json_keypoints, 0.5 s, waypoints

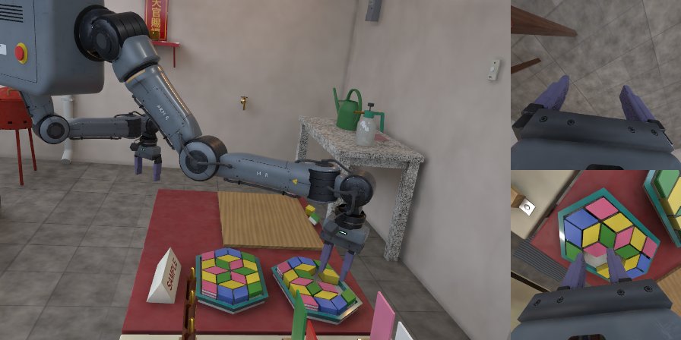R 207 -791 841, -5 9 -99, -13 99 9, 40. L 497 138 763, 0 0 -100, 0 100 0, 94. Base. Camera -658 -1090 1340, 81 51 -30, 56 -82 11
{"right": {"points": [212.4, -801.7, 960.7, 210.5, -820.5, 838.5, 202.9, -761.7, 844.1]}, "left": {"points": [497.1, 138.4, 883.1, 497.1, 195.4, 763.1, 497.1, 81.4, 763.1]}, "base": [0.0, 0.0, 0.000]}

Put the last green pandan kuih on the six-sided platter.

{"right": {"points": [292.6, -803.6, 1005.6, 280.1, -806.9, 882.6, 245.1, -761.7, 899.5]}}
